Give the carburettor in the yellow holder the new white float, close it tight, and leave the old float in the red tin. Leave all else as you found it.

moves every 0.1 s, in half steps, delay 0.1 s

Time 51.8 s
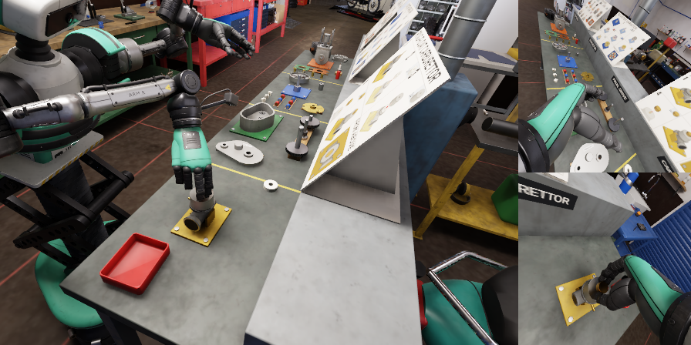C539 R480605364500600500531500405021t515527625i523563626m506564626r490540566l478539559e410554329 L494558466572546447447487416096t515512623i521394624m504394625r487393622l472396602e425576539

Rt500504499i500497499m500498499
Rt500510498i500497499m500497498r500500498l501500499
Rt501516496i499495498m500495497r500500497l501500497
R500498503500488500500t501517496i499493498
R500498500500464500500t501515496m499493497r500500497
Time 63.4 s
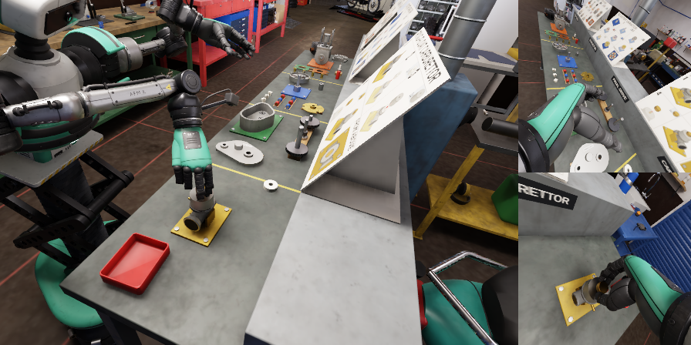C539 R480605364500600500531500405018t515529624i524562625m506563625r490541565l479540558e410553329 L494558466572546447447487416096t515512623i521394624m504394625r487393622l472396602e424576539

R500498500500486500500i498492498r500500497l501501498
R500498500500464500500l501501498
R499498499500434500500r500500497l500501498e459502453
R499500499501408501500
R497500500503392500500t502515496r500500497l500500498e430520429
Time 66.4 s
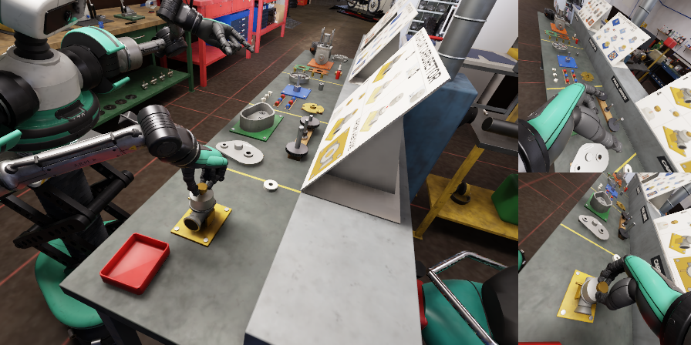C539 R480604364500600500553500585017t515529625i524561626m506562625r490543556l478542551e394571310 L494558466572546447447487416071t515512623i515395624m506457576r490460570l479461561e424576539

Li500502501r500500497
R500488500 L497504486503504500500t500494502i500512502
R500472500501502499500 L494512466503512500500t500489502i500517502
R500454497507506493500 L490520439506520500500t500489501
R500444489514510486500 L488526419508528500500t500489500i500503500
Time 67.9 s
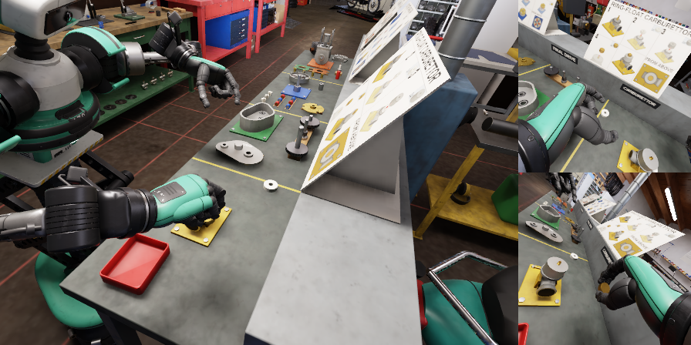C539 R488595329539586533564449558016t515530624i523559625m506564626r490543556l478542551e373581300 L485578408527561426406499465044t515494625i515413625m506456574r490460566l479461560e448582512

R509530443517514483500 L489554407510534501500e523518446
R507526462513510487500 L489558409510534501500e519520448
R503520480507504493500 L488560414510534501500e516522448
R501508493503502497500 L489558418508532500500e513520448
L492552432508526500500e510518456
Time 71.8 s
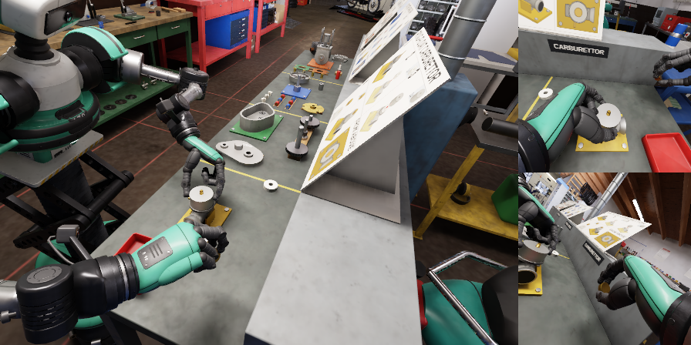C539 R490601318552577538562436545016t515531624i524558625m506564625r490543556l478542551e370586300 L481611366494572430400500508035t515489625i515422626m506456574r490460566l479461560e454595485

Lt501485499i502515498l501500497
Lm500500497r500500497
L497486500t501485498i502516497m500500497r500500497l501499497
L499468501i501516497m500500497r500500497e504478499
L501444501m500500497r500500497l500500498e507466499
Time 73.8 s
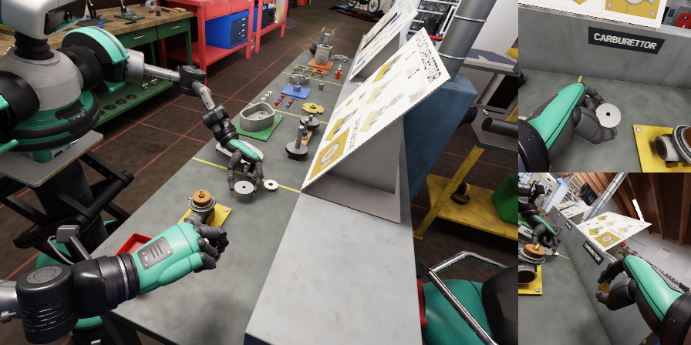C539 R490601318552577538562436545016t515531624i523559625m506565625r490543556l478542551e370586300 L505628391497572430400500504033t515487624i515424625m506455563r490458556l478458551e448601503

hold
hold
hold
hold
R499506499496496504500
R497514497490492510500
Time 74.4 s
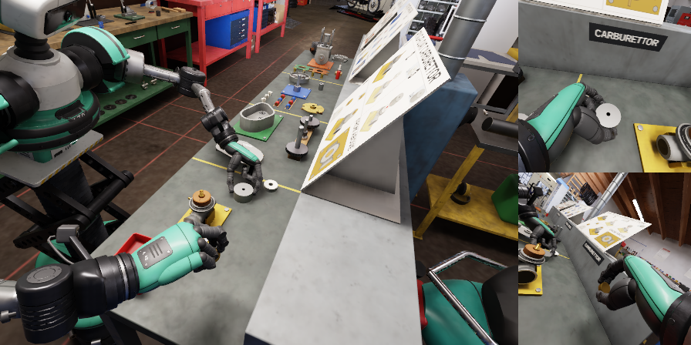C539 R490601318551577538562436546016t515531624i523559625m506565625r490543556l478542551e371586300 L505628390498571430400500503033t515488624i515424625m506455563r490458556l478458551e448601503

R497522497483488514500
R497526494480484517500
R497530494479482518500t500511497i500498500m500490496
R497530494477482520500t500512497m500489496
R496532496476482521500t500513496
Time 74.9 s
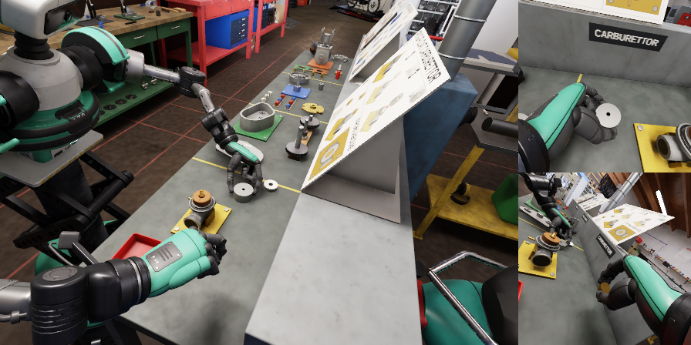C539 R489608317535588531562453563016t515531624i523559625m506565625r490543556l478542551e379584302 L505628390498572430400500503033t515488624i515424625m506455563r490458556l478458551e448601503

R496534496476482521500
R496534496477482520500
R496532496477482520500m500489495
R496534496476482521500
R497532497476484521500
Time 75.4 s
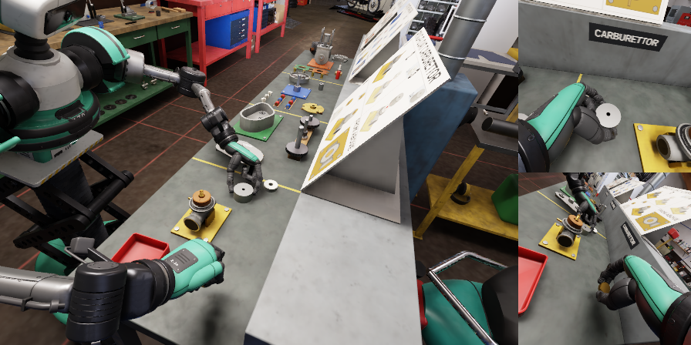C539 R487618315514598515557479580016t515531624i523559625m506565625r490543556l478542551e390582307 L505628390498572430400500503033t515488624i515424625m506455563r490458556l478458551e448601503

R497532497479484518500
R497530497482486515500
R497530497487490510500
R499528499493496504500
R497528500
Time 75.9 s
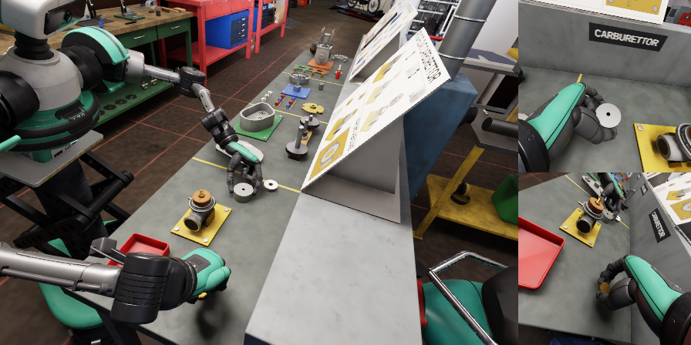C539 R486626314500600501549499587016t515531624i523559625m507564625r490543556l478542551e397582311 L505628390498572430400500503033t515488624i515424625m506455563r490458556l478458551e448601503

R499522501
R500512500500500500500
hold
hold
Rt501510498m499492497 Lt500488499i502511498r500499500
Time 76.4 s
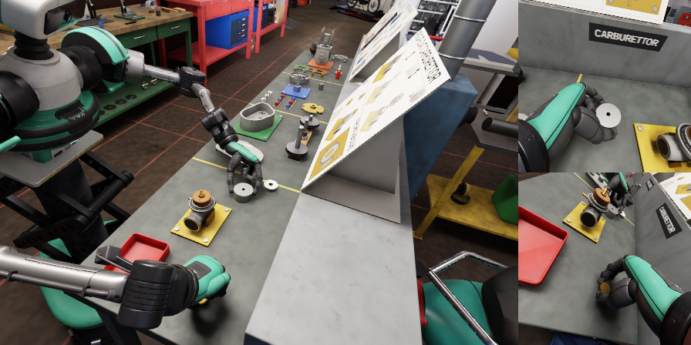C539 R486630314500600500549500587016t515531624i523559625m507564625r490543556l478542551e397583311 L505628390498572430400500503033t515488624i515424625m506455563r490458556l478458551e448601503

Rt500503499i500499500m500497499 Lt500496500i501504500
Rt500499500i500501500m500501500 Lt500501500i500499500r500501500
Rt500499500i500502500 L500500500t500501500i499499500r500501500
Rt500499500i500503500m500502500 Lt500502500i499498500
Rt500498500i500503500m500502500 Lt500502500i500498500
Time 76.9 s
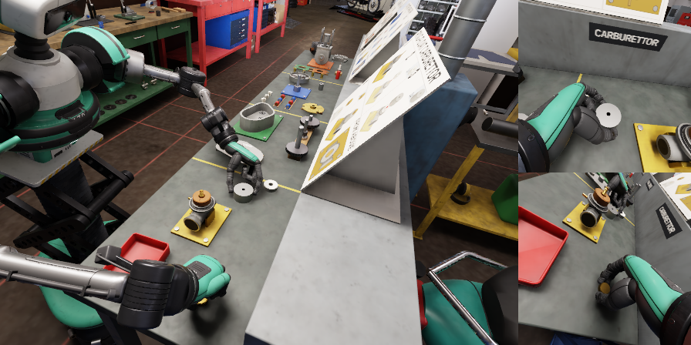C539 R486630314500600500549500587019t515529624i524559625m507566625r490543556l478542551e397583311 L505629390498572430400500503035t516489624i515422625m506455563r490458556l478458551e448601503

Rt500494500i500508500m500506500r500499501l500499501 Lt500506500i500493500m500500502r500500501l500501501
Rt500493500i500512500m500506500r500499502l500500503 Lt500504500m500501506r500502503
Rt500496500i500509500m500503500r500498506l500499503 Lt500501500m500500506r500501506l501502505
Rr500499505l501498506 Lm500500506r500501504l501501503
Ri500502500 Lt500498500m500500505r500500503l501501506
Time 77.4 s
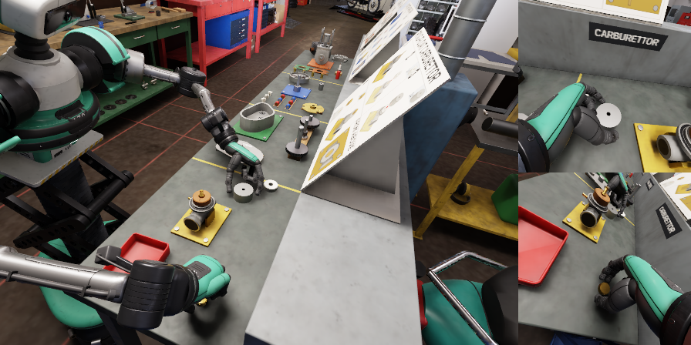C539 R486630314500600500549500587034t515522624i523571625m507572625r490541560l478541554e397583311 L505629390498572430400500503043t515493624i515415625m506456569r490460560l478460554e448601503

Ri500501500r500500502l500500503 Lm500501505r500500502l500501504
R500498500i501500500r500500502l500500502 L499496501r500500502l500501504
Ri500499500r500500502 L499476501r500500502
Rr500500502 L500450500r500500502
R500496500r500500502l501500501 L500420500500502500500r500500502e511462500
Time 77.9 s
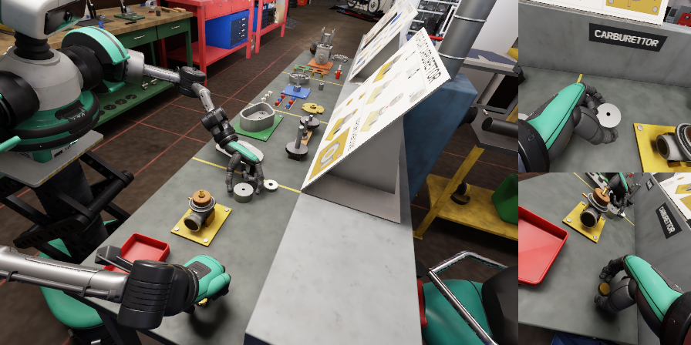C539 R486630314500600500549500587033t515523624i524571625m507571625r490541564l478539559e397583311 L505626390498571430400500503041t515492624i515415625m506457574r490460564l478461559e449599503

R503496500r500500502e506492503 L497402497e514452497
R504498499 L484398487500504500500
R504498499 L466408469r500500501
L445438447500504500500
L430466432
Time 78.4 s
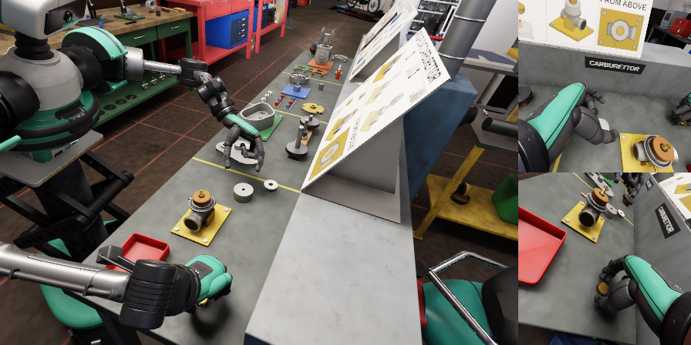C539 R486630314500600500549500587033t515523624i524571625m507571625r490541566l479539560e398582311 L502604387497571430400500505041t515492624i515415625m506457574r490460566l478461559e452591501

R500500500 L420490425500504500500e513492445
L421504426e510496442
L437532436500504500500e506512449
L458558452e502528462
L480562472e497530480
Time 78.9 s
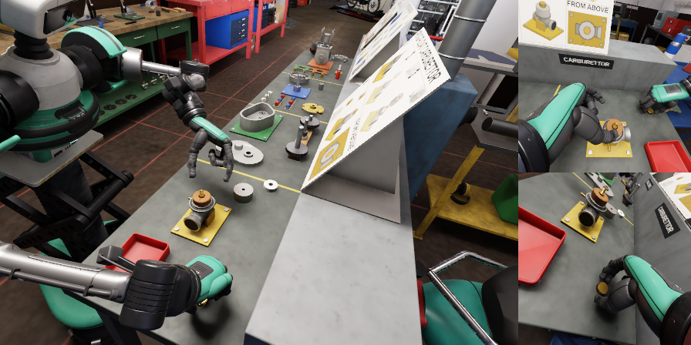C539 R486630314500600500549500587033t515523624i524571625m507571625r490541566l479539560e398582311 L483603369495572430400500508041t515492624i515415625m506457574r490460566l478461559e455590487

L494546489
L499524499
hold
hold
L500500500
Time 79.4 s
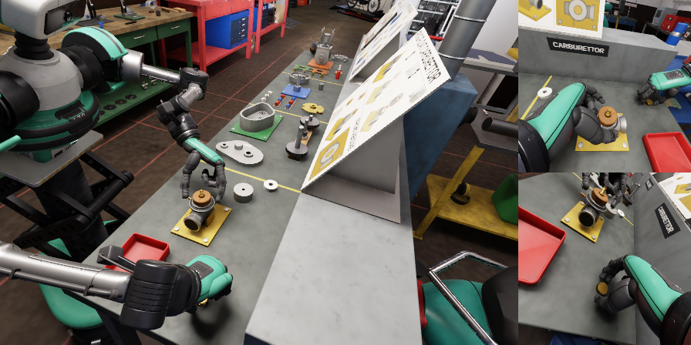C539 R486630314500600500549500587033t515523624i524571625m507571625r490541566l479539560e398582311 L481613365494571430400500508041t515492624i515415625m506457574r490460566l478461559e454595485

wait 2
Lt499495500i500505500
hold
Li501505500
Lt500496500i500505500
Li500505500
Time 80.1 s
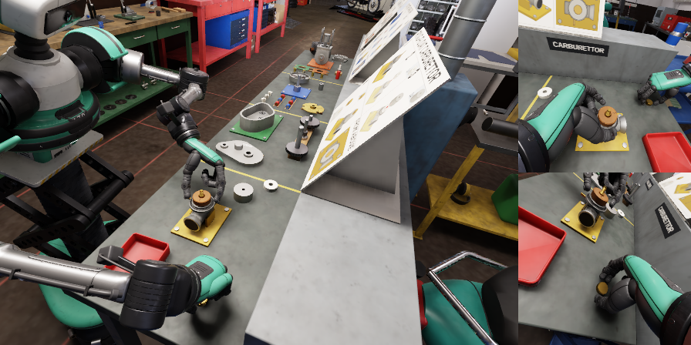C539 R487630314500600500549500587033t515523624i524571625m507571625r490541566l479539560e398582311 L481613365494571430400500508034t514487624i515420625m506457574r490460566l478461559e454595485

Lt501497500i500505500
Lt500496500i500505500
Lt500496500i500505500
Lt500496500i500505500
Lt500496500i500505500
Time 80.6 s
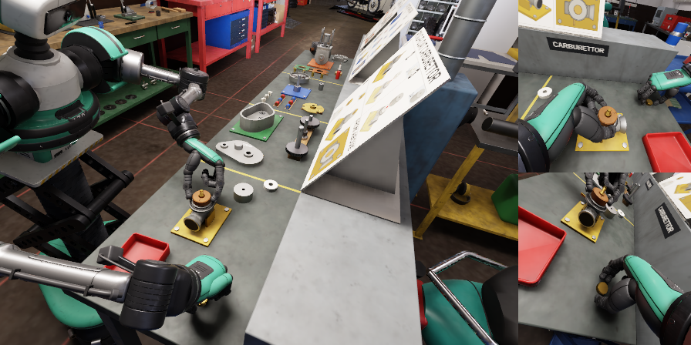C539 R487630314500600500549500587033t515523624i524571625m507571625r490541566l479539560e398582311 L481613365494571430400500508025t515482624i515427625m506457574r490460566l478461559e454595485

Li500503499
Lt501491498i501508498m500500498r500499498l501500498
Lt501486497i502513497m500500497r500500497
Lt501486497i502513497m500500497l501499497
L499488501t501486498i502515497m500500497r500500497
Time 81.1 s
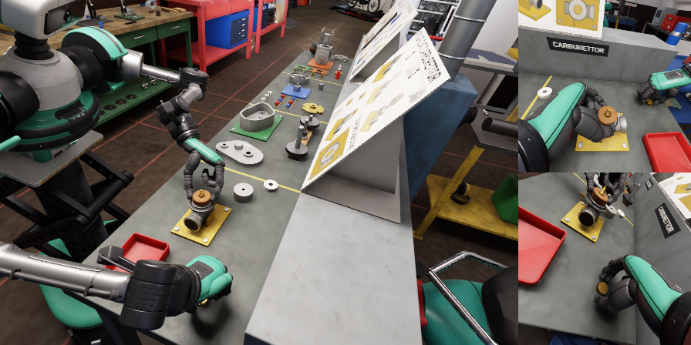C539 R487630314500600500549500587033t515523624i524571625m507571625r490541566l479539560e398582311 L481613365494571430400500508023t515480624i515429625m506457572r490460564l479461558e454595485

L499468501m500500497r500500497l501500497
L500448500501506499500m500500497r500500497l500500498
R500498500 L501436499504514496500i501514497m500500497r500500497l500500498
L493440490509522494500m500500497r500500497l500500498
L479458473510530493500t501490498i501509498m500500497l500499498e507462479
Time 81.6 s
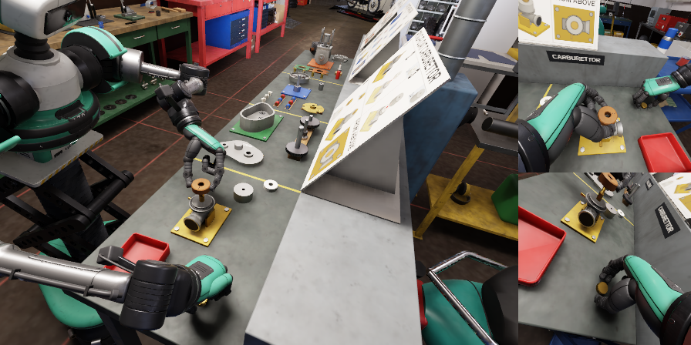C539 R487630314500600500549500587033t515523624i524571625m507571625r490541566l479539560e398582312 L480601365490574433401502517023t515481624i515429625m506457567r490460559l479460554e455589484

L466478455511534492500t500494499i500506499m500500497r500499498l500499498
L454494442511536492500m500499498
L446500435511536492500t500493499r500498499l500499499
L445504433511536492500t500492499i501508499
L445506433511536492500t501490499i502509499m500499499
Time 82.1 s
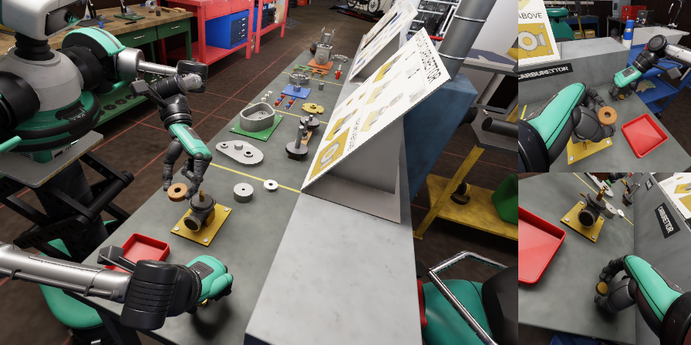C539 R487630314500600500549500587033t515523624i524571625m507571625r490541566l479539560e398582311 L470599352477581445411505544024t515481624i514429625m506456564r490459557l478459552e456584474

L445508433510536493500i502510498r499499499e488484433
L448510436510536493500t501488498i502512497
L451514442511536492500t501487498i502513497
L455526449511536492500t501485497i501514497r500499499l500500499e482492442
L465534456510536490500e482482450
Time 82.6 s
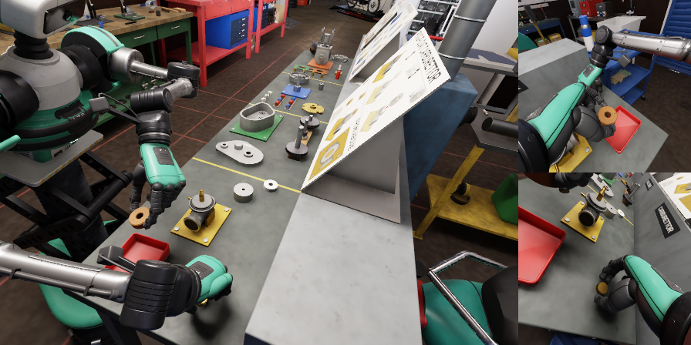C539 R487630314500600500549500587033t515523624i524571625m507571625r490541566l479539560e398582312 L456602336468587464430504572024t515481624i516429625m506455563r490458557l478459552e452581456

L476546467510534490500e483480460
L485554479510534493500e483486466
L492556489509528494500e487498473
L496546496506522494500
L499530499504514496500
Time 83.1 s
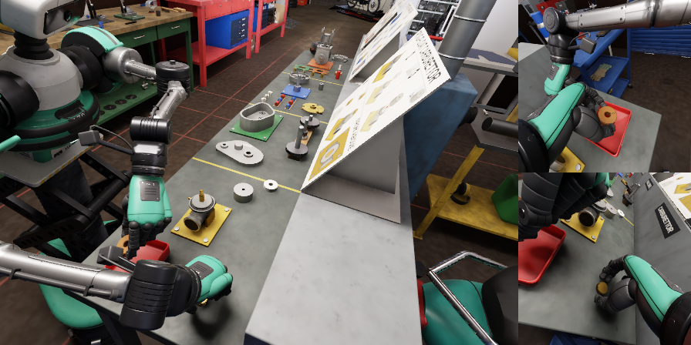C539 R487630314500600500549500587033t515523624i524571625m507571625r490541566l479539560e398582312 L451617330466592483456500590023t515480624i515429625m506455563r490457556l478459551e447579445

Lt500491499i502510498m500500499
Lt500495499i501506499
L499498501m500500501r500500501l501500501
Lt500494499r500501501
L500508500m500501502l501500502
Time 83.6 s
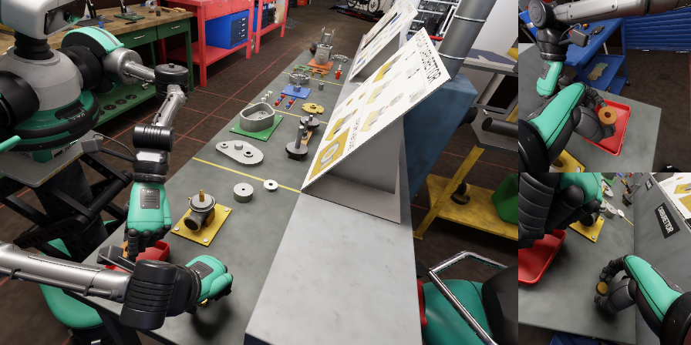C539 R487630314500600500549500587033t515523624i524571625m507571625r490541566l479539560e398582311 L451618330466593484458500591025t515482624i515429625m506455563r490457557l478459551e447580444

L500522500
L500534500
L500540500
L500536500
L499528501
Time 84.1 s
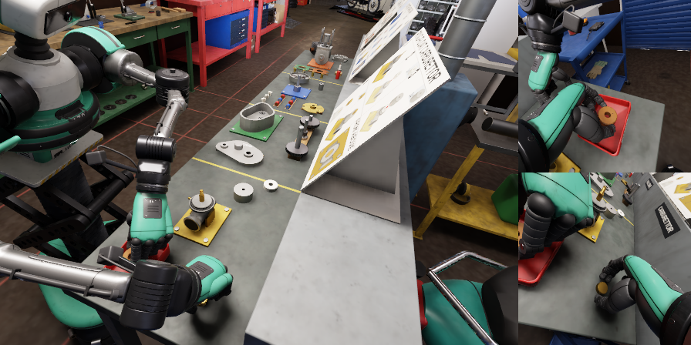C539 R487630314500600500549500587033t515523624i524571625m507571625r490541566l479539560e398582312 L451625330466593484458500591024t515482624i515429625m506456564r490458557l479459552e447583444

L499518501
hold
hold
hold
Lt500497500i500503500
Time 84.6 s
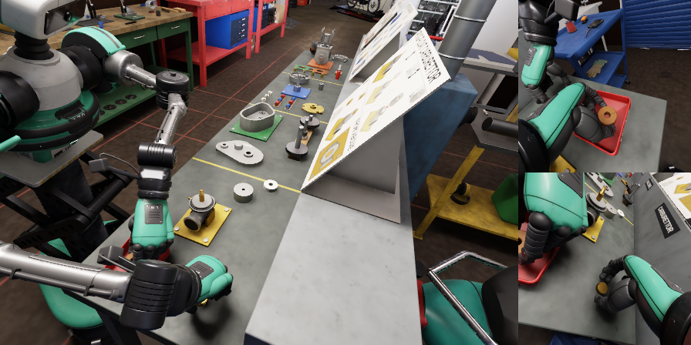C539 R487630314500600500549500587033t515523624i524571625m507571625r490541566l479539560e398582312 L451629330466593484458500591024t515482624i515429625m506456564r490458557l479459552e447585444

Lt500499500i500501500
Lt500501500i500499500
Lt500502500i500498500
Lt500502500i500498500
Lt500503500i500497500
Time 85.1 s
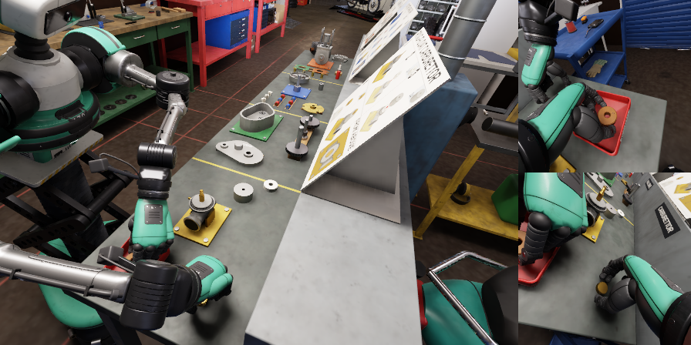C539 R487630314500600500549500587033t515523624i524571625m507571625r490541566l479539560e398582312 L451629330466593484458500591027t515483624i515427626m506456564r490458557l479459552e447585444

Lt500505500i500493500m500501504r500501502l500501502
Lt500503500m500500506r500501504l500501504
Lm500501507
Lm500500506r500502504l500500503
Lr500502503
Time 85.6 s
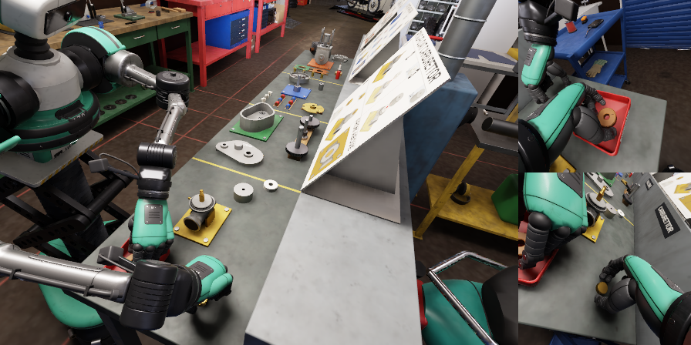C539 R487630314500600500549500587033t515523624i524571625m507571625r490541566l479539560e398582312 L451629330466593484458500591034t514487624i515420626m506457572r490459561l478460556e447585444

Lr500501503l500500502
L500486500r500500502
L500464500
L500434500499496501500r500500502l500501501e504464504
L500410503497490503500e506450511
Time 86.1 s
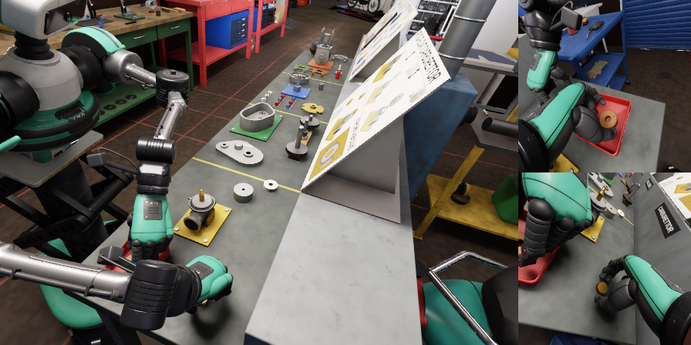C539 R487630314500600500549500587033t515523624i524571625m507571625r490541566l479539560e398582312 L451624330466593484458500591034t514487624i515420626m506457574r490460565l478460558e447584444

L506398509493484504500r500499501e510436521
L514398517493480507500m500500501l501501501e510430530
L532424538493478507500e518454547
L556460562494480506500e527492569
L573490579494482506500e529514584
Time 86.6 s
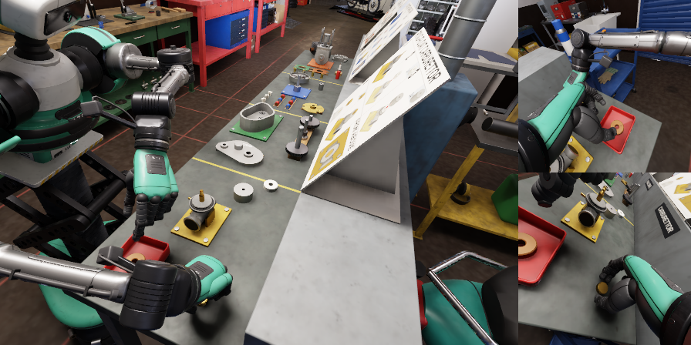C539 R486630314500600500549500587033t515523624i524571625m507571625r490541566l479539560e398582311 L457601337466590472442503581034t514487624i515420626m506457575r490460566l479461560e451570455

L577500584493482507500e525516585
L577502584493482507500e518514584
L576504582494482506500e512514581
L576504582494482506500e507514578
L576504582494482506500e503514574
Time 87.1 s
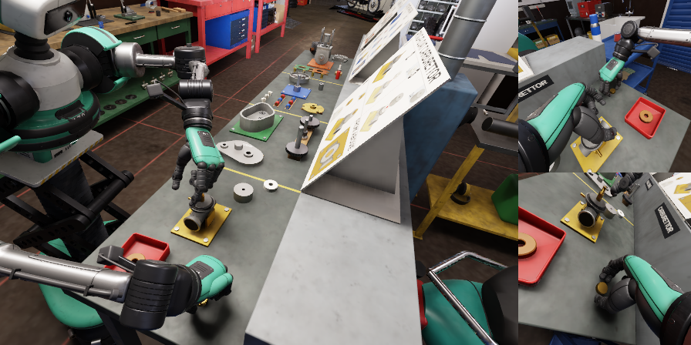C539 R487630314500600500549500587033t515523624i524571625m507571625r490541566l479539560e398582311 L475601357466586462430505571034t514487624i515420626m506457575r490460566l479461560e455573473

L576500582494482506500e498514569
L576502582494482506500e496516564
L576502582494482506500e494514559
L576504582494482506500e491514557
L576504582494482506500e491514548
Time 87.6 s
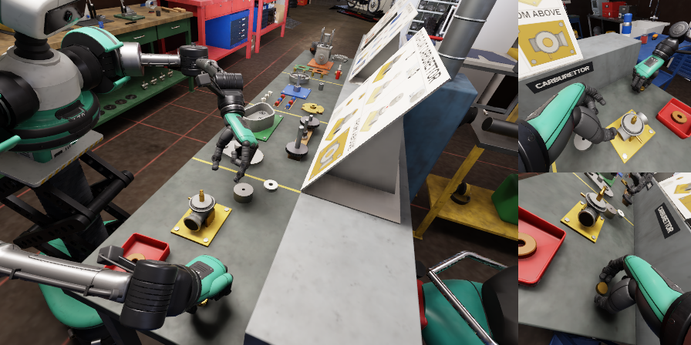C539 R487630314500600500549500587033t515523624i524571625m507571625r490541566l479539560e398582311 L497602380470581451418504557034t514487624i515420626m506457575r490460566l479461560e455577493

L576500582493482507500e489512545
L575502584493480507500e489512540
L575504584493480504500e490512535
L575512581493480504500e491514528
L570532577493478507500e490518527
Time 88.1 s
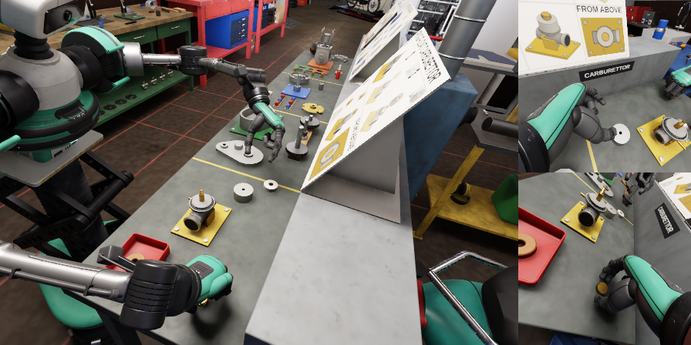C539 R487630314500600500549500587033t515523624i524571625m507571625r490541566l479539560e398582312 L517603401475576440409503542034t514487624i515420626m506457575r490460566l479461560e452581503

L555552561493478507500
L534578540493478507500
L514582520493482504500
L503566506494488503500
L499540501499492501500
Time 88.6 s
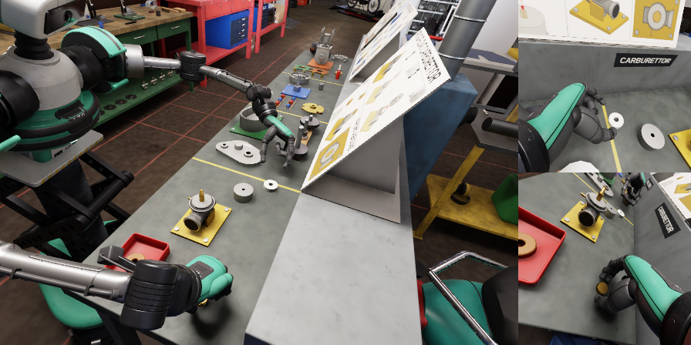C539 R487630314500600500549500587033t515523624i524571625m507571625r490541566l479539560e398582312 L526620411482571432403500526034t514487624i515420626m506457575r490460566l479461560e449588508

L500518500
hold
hold
hold
L497508489
L496518476
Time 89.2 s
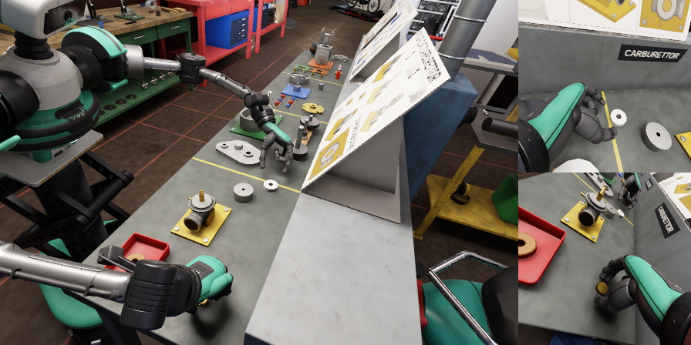C539 R487630314500600500549500587033t515523624i524571625m507571625r490541566l479539560e398582312 L526623410483571432403500524034t514487624i515420626m506457575r490460566l479461560e449589507

L496530465
L494534460e509506475
L494532469
L494522480
L497510492
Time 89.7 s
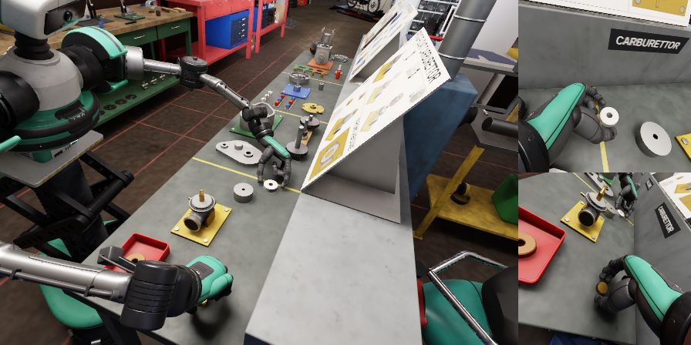C539 R487630314500600500549500587033t515523624i524571625m507571625r490541566l479539560e398582312 L525630402483571432403500525034t514487624i515420626m506457575r490460566l479461560e451591502

L497504497
Lt500499500
hold
Lt500497500i500503500
L500500500t500495500i500505500
L500498500
Lt499495500i500506500
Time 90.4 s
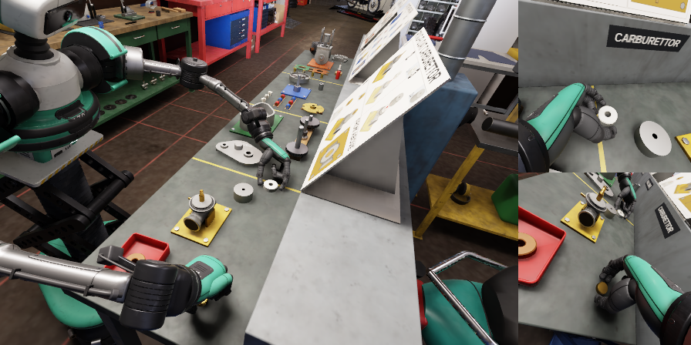C539 R487630314500600500549500587033t515523624i524571625m507571625r490541566l479539560e398582312 L525631402483571432403500524029t515484624i515423626m506457575r490460566l479461560e451592502

Lt499496500i500506500
Li500506500
Lt500499500
Lt500496499i501506499m500500499l500500499
Lt500491499i501510498m500500497r500500497l500500498
Lt501486498i502513497l501500497
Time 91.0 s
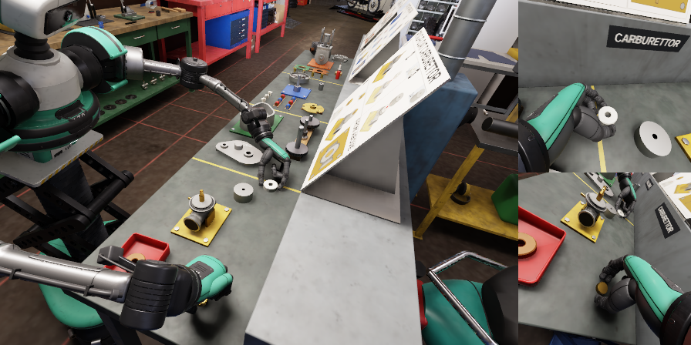C539 R487630314500600500549500587033t515523624i524571625m507571625r490541566l479539560e398582312 L525631402483571432403500524024t515482625i515428626m506457574r490460566l479461560e451592502

Lt501488498i501510498m500500497r500500497
Lt501494499i501505499m500500497r500500497l501499497
Lm500500497r500500497
Lm500500497r500500497l500500498
Lt500494499i500506499m500500497r500499497l500500498
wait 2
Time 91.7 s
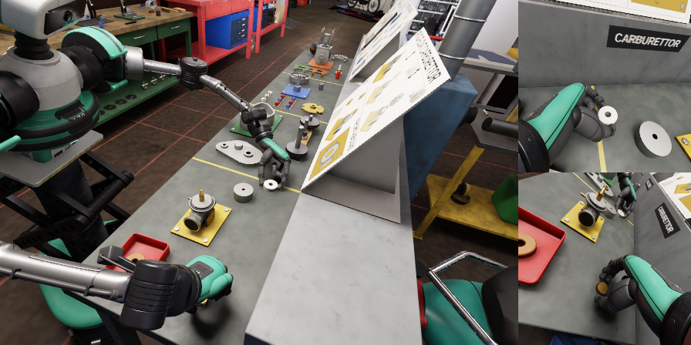C539 R487630314500600500549500587033t515523624i524571625m507571625r490541566l479539560e398582312 L525631402483571432403500524024t516481624i515428626m506457567r490459559l479461554e451592502

Lm500499498r499499499l500499499
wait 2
L500496500
L500478500
L500454500
L499426501500496500500
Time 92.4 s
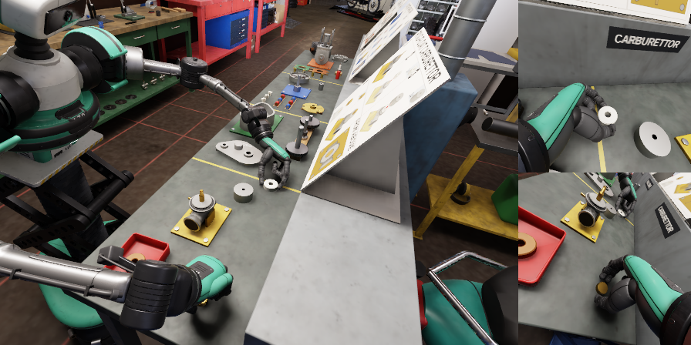C539 R487630314500600500549500587033t515523624i524571625m507571625r490541566l479539560e398582312 L525629401483571432403500524024t515481624i515428625m506456565r490458558l478459553e451591502

L497408500e503456508
L490400493500494500500e501450507
L479404484500494500500e501454504
L459422467500492500500e501460499
L438446452500492500500t500492499i501508499e501466496
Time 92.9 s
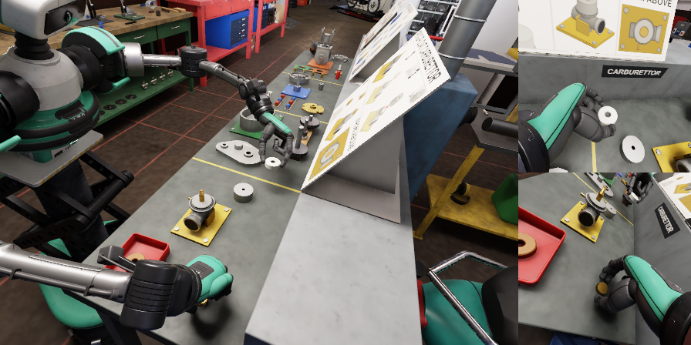C539 R487630314500600500549500587033t515523624i524571625m507571625r490541566l479539560e398582311 L522605399486571431402500520024t515481624i515428625m506456565r490458558l478459553e452579504

L424468438500494500500t500494499i501506499m500500499r500499499l500499499e503474489
L420486436500494500500t500493499i501507499e506484483
L418494435t500491499i501508498e507488476
L418498435499496501500t500494499i501506499e509492469
L418500435499494501500e510492459
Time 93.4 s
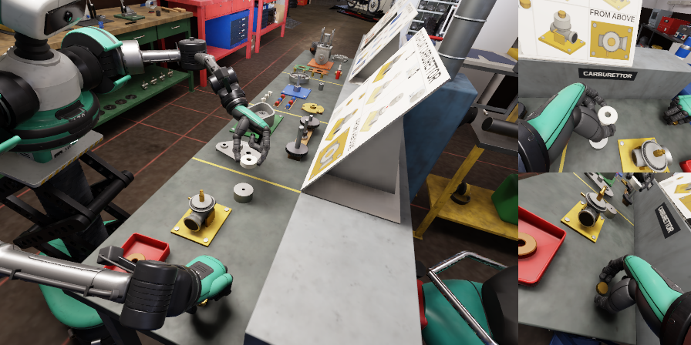C539 R487630314500600500549500587033t515523624i524571625m507571625r490541566l479539560e398582311 L504599385490571431401500514024t515481624i515429626m506456564r490458557l478458552e453575500

L417500436500494500500m500500501
L420500436500496500500r500500501l501500501
L428504442500496500500
L449514460500496500500
L472520480500496500500
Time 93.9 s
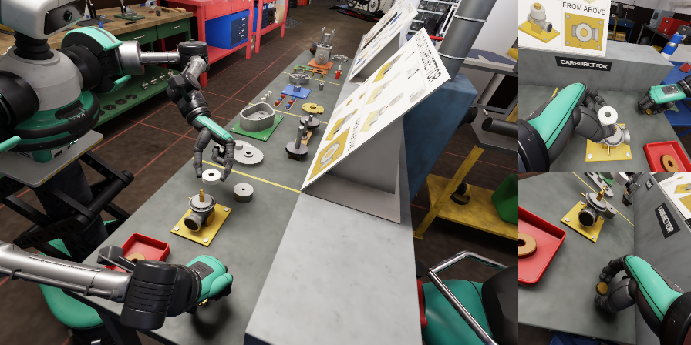C539 R487630314500600500549500587033t515523624i524571625m507571625r490541566l479539560e398582312 L483600367493571430400500509024t515481624i515428626m506456565r490458558l479458553e455574487

L487516493
Le500496497
hold
L500500500
L500504500
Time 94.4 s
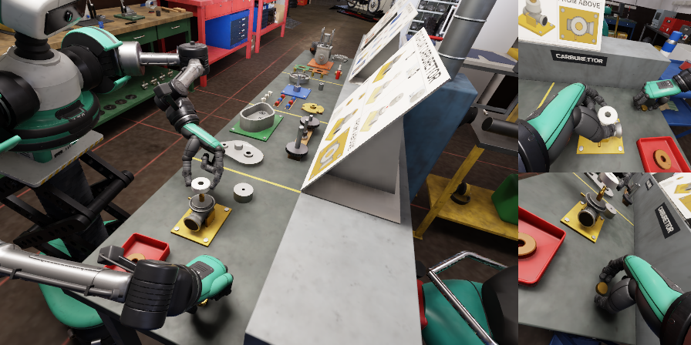C539 R487630314500600500549500587033t515523624i524571625m507571625r490541566l479539560e398582312 L481603366494571430400500508024t515481624i515428626m506456565r490458558l479458553e455574486

L500518500
L500532500
L499536501
L499530501
L500526500
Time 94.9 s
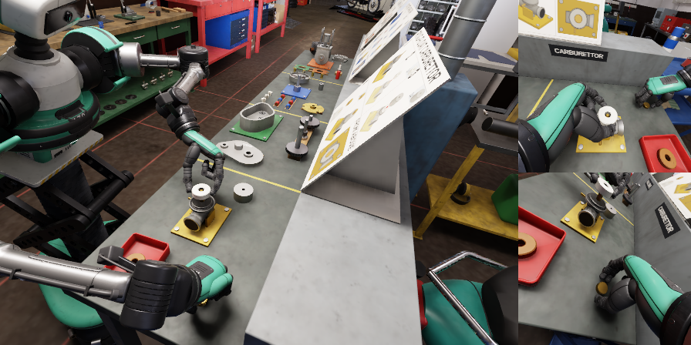C539 R487630314500600500549500587033t515523624i524571625m507571625r490541566l479539560e398582311 L481608366494571430400500508024t515481624i515428626m506456565r490458558l479458553e456577486

L500520500
L497512500t501494499i500506499
L497504500
L500500500
hold
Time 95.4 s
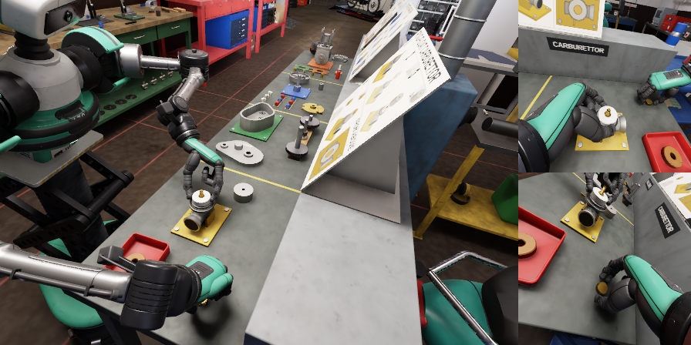C539 R487630314500600500549500587033t515523624i524571625m507571625r490541566l479539560e398582311 L481613365494571430400500508024t516481624i515428625m506456565r490458558l479458553e456580486

Lt501495499i501505499
Lt500498500i500502500
Lt500501500i500499500
Lt500501500i500498500
Lt500502500i500498500
Lt500502500i500497500
Lt500505500i500493500m500500501r500501501l500501501
Lt500510500i500488500m500501505r500500503
Li500489500m500500506r500499504l501503503
